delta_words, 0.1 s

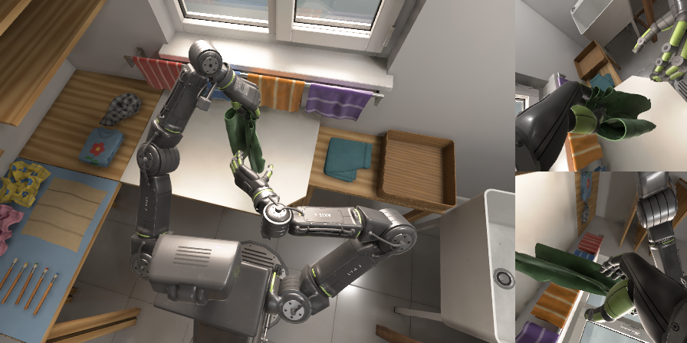R -54 696 317, 24 45 86, -96 -2 27, 75, tips 15 2 125, 21 92 125, 4 92 125, -13 92 122, -28 94 107. L -86 645 461, -17 98 13, -96 -19 18, 0, tips 24 -61 113, 21 -73 125, 5 -39 121, -13 -52 122, -27 -53 109. Base. Camera 1887, -6 92 39, 100 7 0

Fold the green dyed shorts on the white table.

R left 9 up 4 away 1 tipaway 1 ccw 1 tipright 1 open 1t500500500i500500500m500500500r500500500l500500500 L right 2 up 2 ccw 2t496488492i499516495m501504497l500500500 B500500500
